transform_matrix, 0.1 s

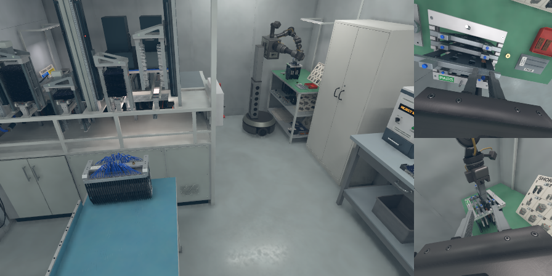R 441 -153 382, 30 91 -29, 95 -32 0, 42. L 497 24 313, 0 0 -100, 2 -100 0, 23. Base. Camera -1268 -3736 1252, 8 86 -51, 99 -10 -1
right matrix: 0.090 0.949 0.302 0.441 0.277 -0.316 0.908 -0.153 0.957 0.002 -0.291 0.382; gripper: 0.042
left matrix: 1.000 0.017 -0.001 0.497 0.017 -1.000 -0.004 0.024 -0.001 0.004 -1.000 0.313; gripper: 0.023
base: 0.000 0.000 0.000

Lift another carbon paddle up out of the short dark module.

right matrix: 0.090 0.949 0.303 0.440 0.277 -0.316 0.907 -0.153 0.957 0.002 -0.291 0.382
left matrix: 1.000 0.016 0.002 0.497 0.016 -1.000 -0.001 0.024 0.002 0.001 -1.000 0.371; gripper: 0.000
